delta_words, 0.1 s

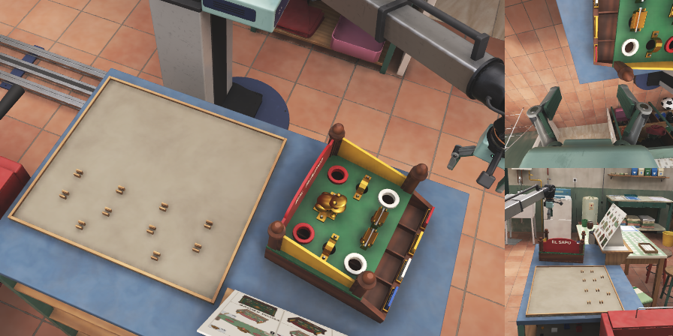R 496 897 515, 0 100 0, -86 0 51, 91. Base. Camera 1147, 3 86 50, 100 -4 0

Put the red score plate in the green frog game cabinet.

R right 6 up 7 away 1 tipaway 0 open 5 B500500500
